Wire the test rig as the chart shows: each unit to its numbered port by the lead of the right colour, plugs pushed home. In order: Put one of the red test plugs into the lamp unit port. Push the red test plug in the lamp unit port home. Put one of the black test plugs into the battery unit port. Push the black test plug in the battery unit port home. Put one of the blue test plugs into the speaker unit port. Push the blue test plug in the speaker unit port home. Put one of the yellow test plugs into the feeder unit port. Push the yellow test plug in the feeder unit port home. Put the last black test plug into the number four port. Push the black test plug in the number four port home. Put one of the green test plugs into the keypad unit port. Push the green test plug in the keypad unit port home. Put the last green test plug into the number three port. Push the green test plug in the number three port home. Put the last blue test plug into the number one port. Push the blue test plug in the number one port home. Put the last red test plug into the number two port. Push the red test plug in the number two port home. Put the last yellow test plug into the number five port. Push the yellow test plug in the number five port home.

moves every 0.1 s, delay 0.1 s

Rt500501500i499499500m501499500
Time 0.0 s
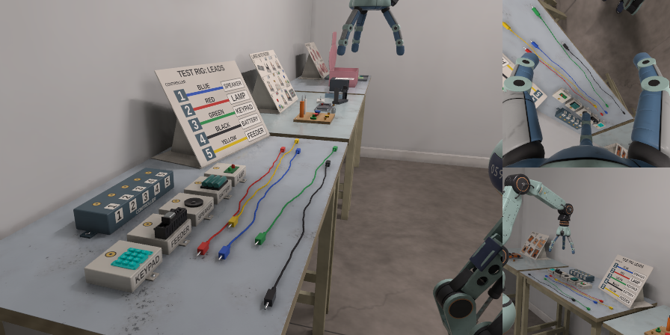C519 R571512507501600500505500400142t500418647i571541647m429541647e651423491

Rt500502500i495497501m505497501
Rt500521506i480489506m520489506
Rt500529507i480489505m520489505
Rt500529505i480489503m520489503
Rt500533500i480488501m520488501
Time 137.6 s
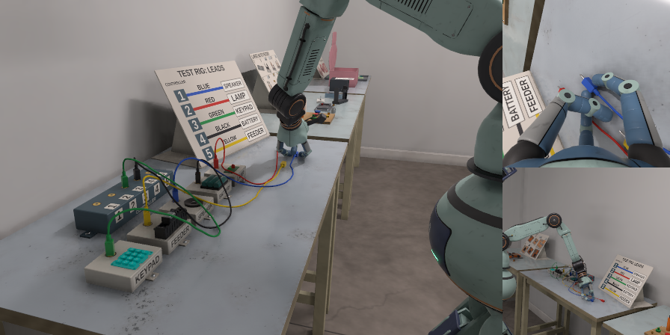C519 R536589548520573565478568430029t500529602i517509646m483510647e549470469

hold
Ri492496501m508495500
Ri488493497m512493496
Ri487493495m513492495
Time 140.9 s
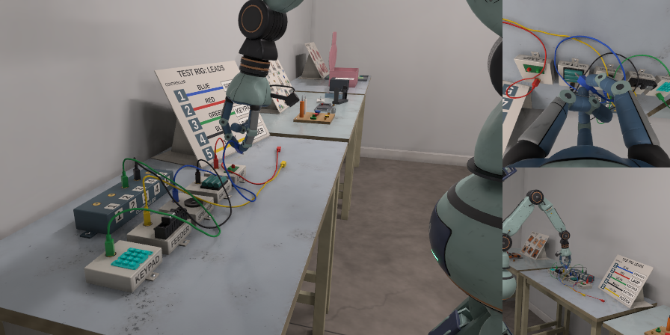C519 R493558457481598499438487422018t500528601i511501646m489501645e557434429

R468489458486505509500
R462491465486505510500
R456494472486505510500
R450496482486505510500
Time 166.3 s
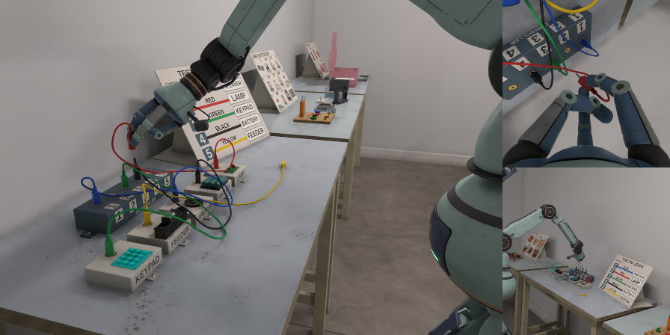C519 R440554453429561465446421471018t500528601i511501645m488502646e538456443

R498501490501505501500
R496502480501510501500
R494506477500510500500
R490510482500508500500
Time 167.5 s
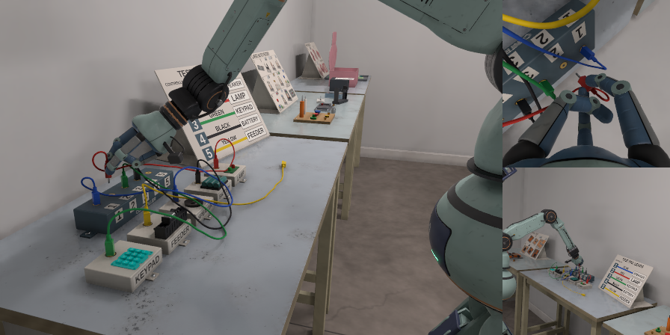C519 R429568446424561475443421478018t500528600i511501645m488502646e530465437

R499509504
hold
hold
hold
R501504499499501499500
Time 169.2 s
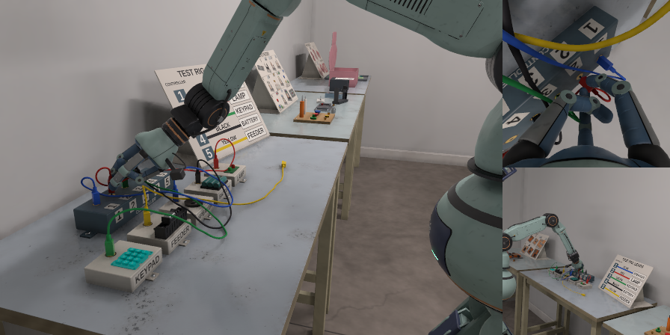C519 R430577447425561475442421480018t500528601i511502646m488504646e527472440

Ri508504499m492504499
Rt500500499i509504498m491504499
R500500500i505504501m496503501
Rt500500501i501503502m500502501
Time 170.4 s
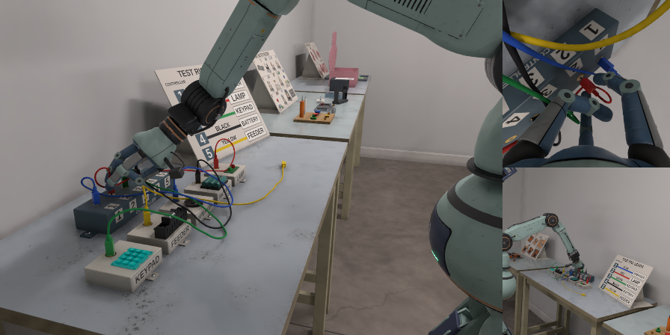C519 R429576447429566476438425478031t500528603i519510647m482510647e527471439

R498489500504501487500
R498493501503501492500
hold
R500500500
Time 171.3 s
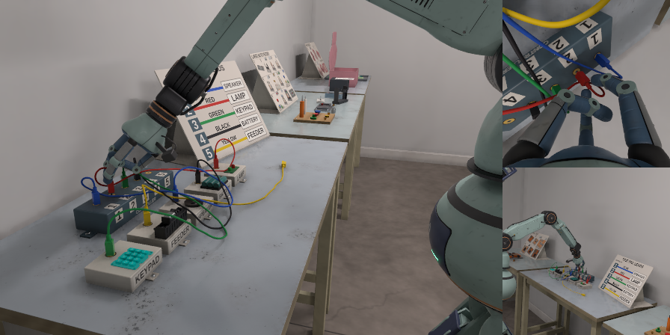C519 R429573447439576480428435476023t500528603i513507647m487507647e527468436

Ri490495497m509495497
Ri487494495m514493494
Ri486494494m516494493
Rt500500498i483494491m518494490
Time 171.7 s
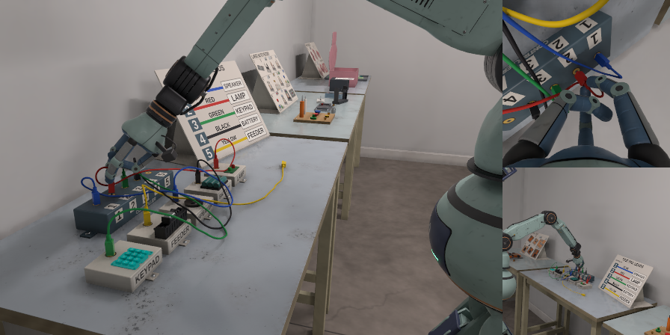C519 R429573447439576480428435476016t500528603i509504647m491503647e527467436

Ri481495489m520496489
Ri480496488m521497488
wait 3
R501505500
R501508500
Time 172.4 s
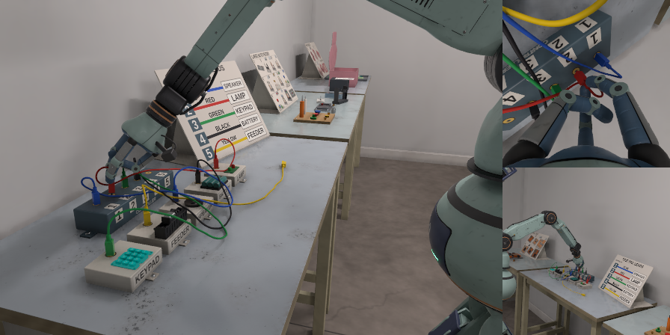C519 R429573447439576480428435476015t500528601i509503647m492503647e527467436

R501510500
R501512500
R501514500i493497496m505496496
R501515500t500500499i489493493m508493493
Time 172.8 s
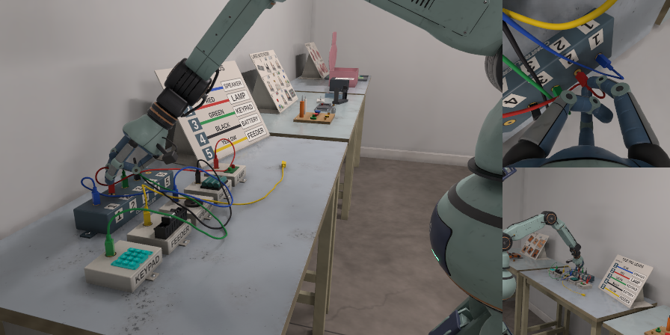C519 R429574447438576480428435476016t500528601i509506647m492506647e527468436

R500513499i485488490m511489491
Ri486487490m514486489
R500505500t500500501i487485490m513486490
R500503500i488485490m512487491
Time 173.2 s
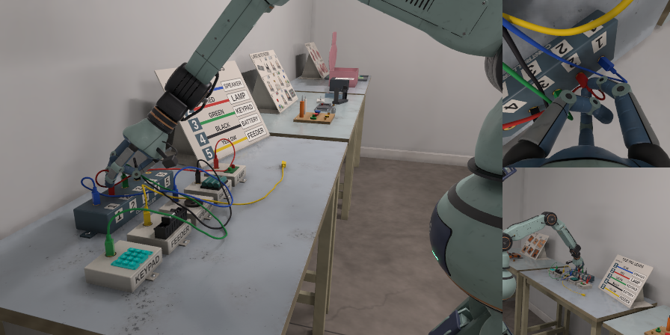C519 R429576447438576480428435476017t500528600i508506646m490505646e526470436

R500500500
R500499500
R501499500
hold
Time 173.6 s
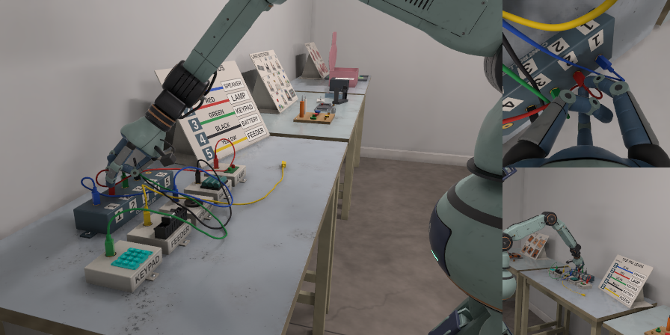C519 R428575446438576479428435476015t500528601i508500645m490500645e527469436

hold
Rt500500499i509506501m494505500
Ri507506499m493506499
R502501501i508506499m492505499
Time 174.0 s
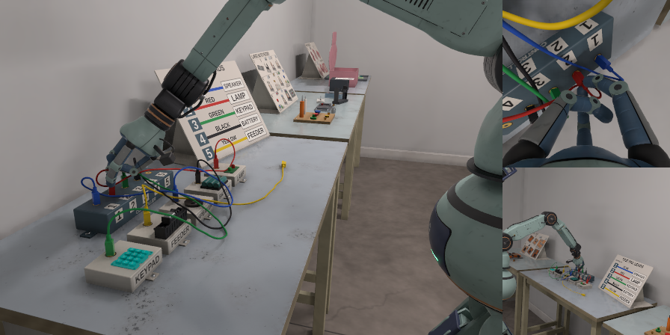C519 R428574446439576480428435476016t500528601i509499644m489500644e527469436

Rt500500501i509507502m491507501
Ri504505502m497505502
Rt500500502i501504503m501504503
Ri498502502
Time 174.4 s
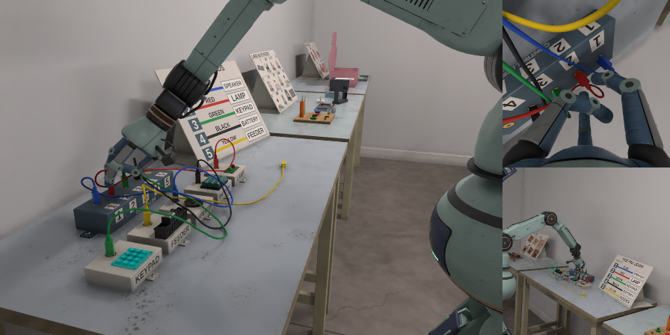C519 R429575447439576480428435476030t500528601i519507645m480507645e527469436

Ri498501501
Rm502500500
hold
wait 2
R505488502
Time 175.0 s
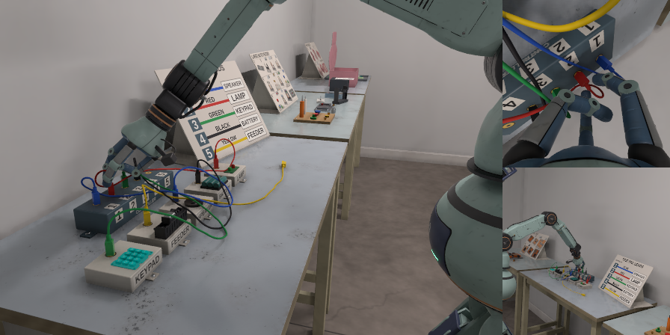C519 R428575447439576480428435476029t500528602i517510647m483509647e527469436

R509476504501500499500
R511466504504497497500
R513461503508494494500
R520461505511491491500
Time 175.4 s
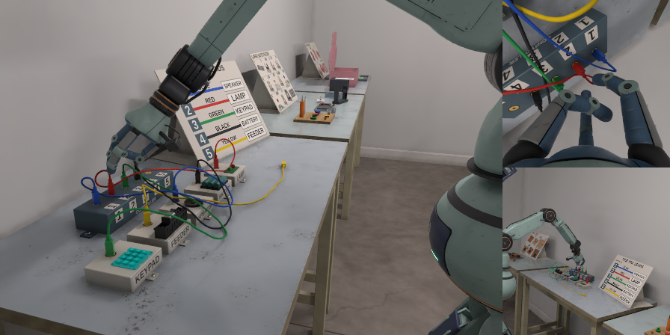C519 R432566448440578481427437473028t500528602i517510647m483509646e531462435

R530465507514488489500
R541478510515488489500
R548491511515489489500
R551498511514489489500
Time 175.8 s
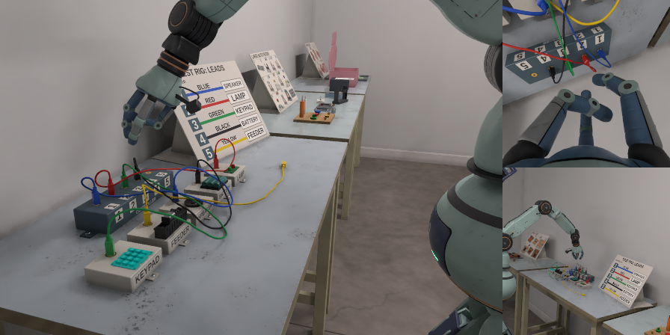C519 R445552451454588488426454451028t500528602i517510647m484509646e540448431

R551500511514489489500
R552502512514489488500
R551502514514489488500
R549503519515489489500
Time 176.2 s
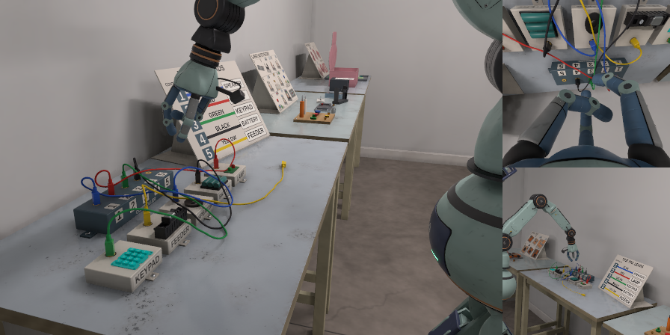C519 R467552456469595501430477432028t500528602i517510647m484509646e549439429

R546505523515489489500
R544508528515488488500
R540510533515488488500
R536511537515489488500
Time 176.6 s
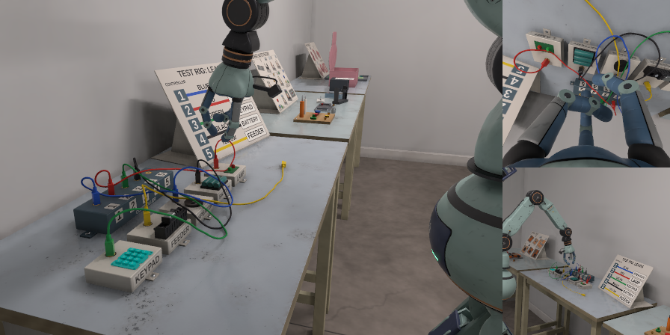C519 R488554466482597517441503419028t500528602i517510647m484509646e556434428

R533512539515490489500
R532513541515490489500
R530514542514489489500
R529517542514489490500
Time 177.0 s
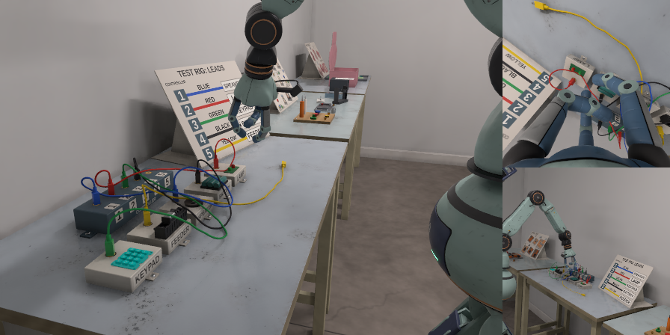C519 R503558482493594535457529414028t500528602i517510647m484509646e556435431

R527519540515489490500
R525523535514490490500
R522526531513491491500
R519529528512491492500
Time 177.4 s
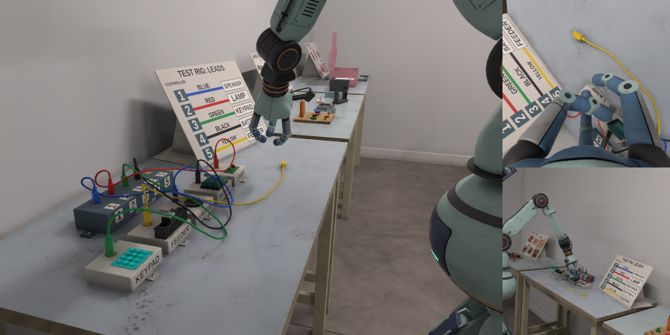C519 R515566500499586552477550417028t500528602i517510647m484509646e553440438

R517530525512491492500
R515528521511492493500
R512522516509494495500
R507513509505496497500
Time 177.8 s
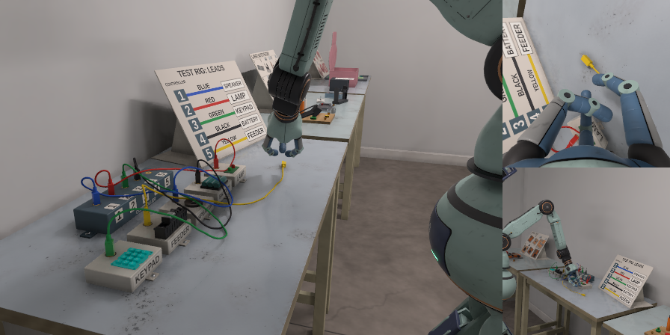C519 R522578511501576565494565424028t500528602i517510647m484509646e546450447

R503505503
hold
R500500500
R500501502500501500500
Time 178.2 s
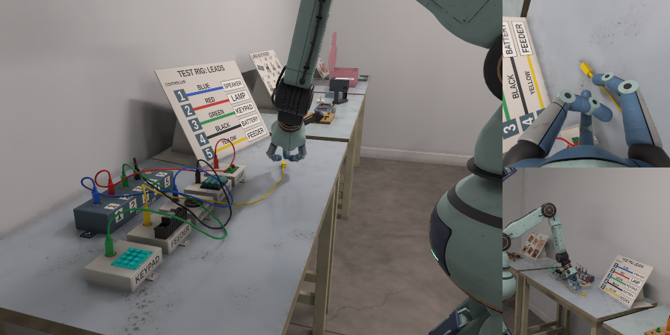C519 R524581513501573568499568427028t500528602i517510647m484509646e545454450

R500503509500504500500
R501506517500507500500
R501508521500508500500
R500509520501507500500
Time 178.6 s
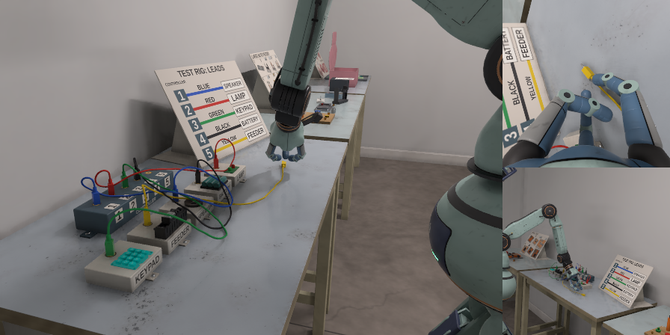C519 R525582517505573568495568427028t500528602i517510647m484509646e544456452

R500509514501505500500
R500509507
R501510503
R500510501500500500500
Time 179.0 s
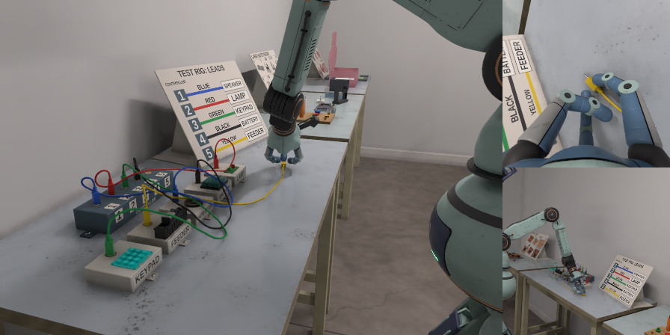C519 R525586523510573568489568428028t500528602i517510647m484509646e543461455

R500506500
hold
R500500500
hold
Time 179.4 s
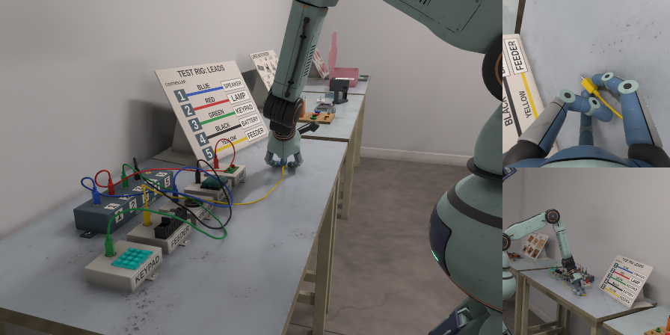C519 R525589523510573568489568428028t500528602i517509647m484509646e542464456

Ri492495500m508496501
Ri491495499m512493496
Ri487492495m514492495
Ri484492491m516492491
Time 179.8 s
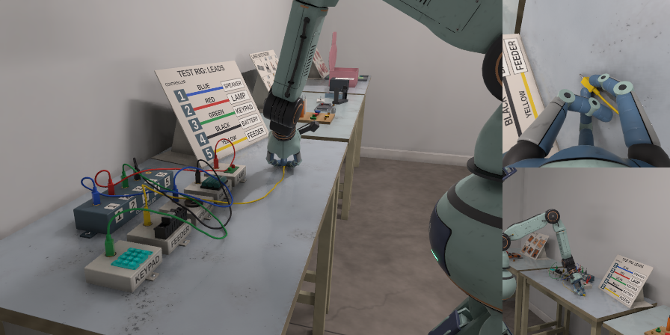C519 R525589524510573568489568428021t500528602i513506647m489505647e542464457

Ri483493490m518494489
Ri484496491
Ri484498492m518498491
Rt500500499
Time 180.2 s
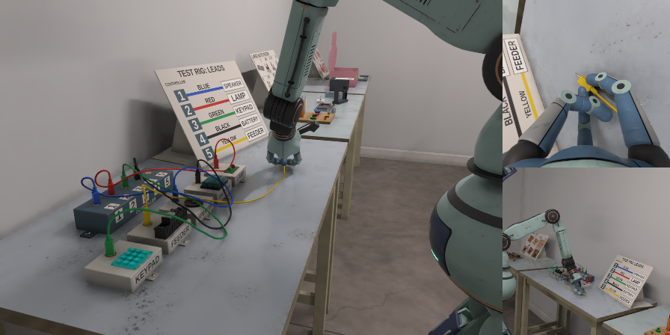C519 R525589524510573568489568428018t500528602i512501646m490500645e542464457

hold
hold
R498486498499500501500
R496473494497501502500
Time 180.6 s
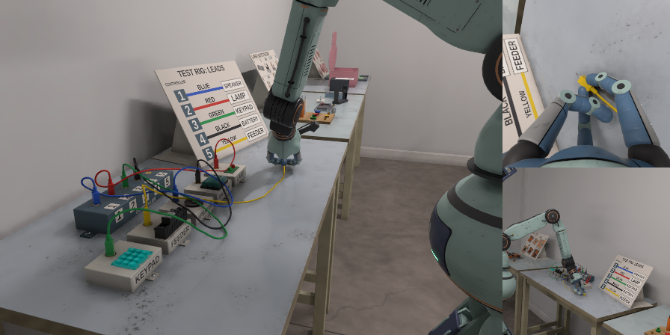C519 R525589523510573567489568428018t500528601i513501646m490501645e542464457

R491470483492504504500
R485474473487506507500
R481475469485507509500
R480476468484507509500
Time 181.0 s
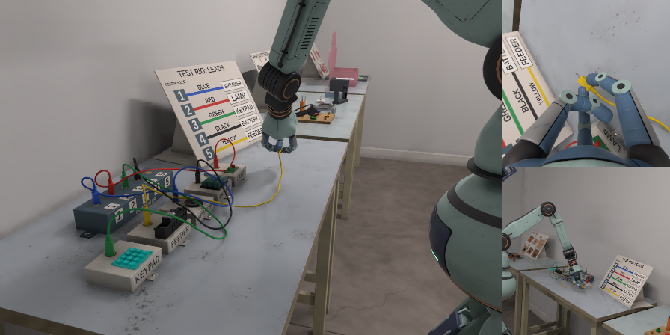C519 R520576515507582557479557420018t500528601i513501646m490500645e547452450

R480476468484507509500
R479476468484507510500
R480477468484507510500
R480477468483507510500
